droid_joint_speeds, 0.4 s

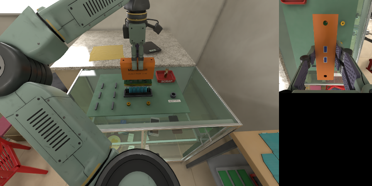R joints -57 119 62 99 56 110 35, 635 -13 203, 1 0 -100, -100 0 -1, 39. Torso joints 571. Base. Head -3 47. Camera 236 -3 433, 69 -3 -73, -5 -100 0

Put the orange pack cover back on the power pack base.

[-0.03, -0.05, 0.02, 0.09, 0.02, -0.05, -0.03, 0.71, 0.000, 0.000, 0.000, 0.000, 0.00, 0.00]
